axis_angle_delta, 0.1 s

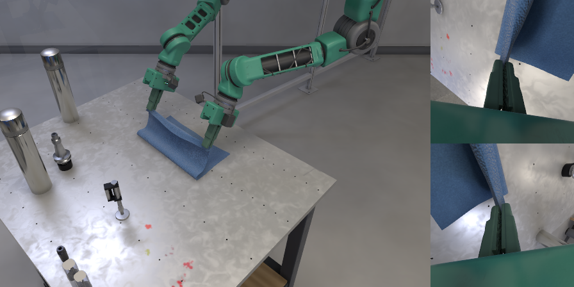R 348 -140 78, 54 0 -84, 84 -1 54, 3. L 347 132 78, 54 -1 -84, -84 1 -54, 3. Base. Camera 894 720 770, -54 -54 -64, -71 71 0

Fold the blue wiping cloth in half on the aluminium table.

right position: -0.7 -0.1 -0.6; rotation: 0.12 -0.99 0.00 1.8; gripper: 0.5
left position: -0.7 0.0 -0.6; rotation: 0.12 -0.99 0.00 1.8; gripper: 0.6
base: 0.0 0.0 0.0
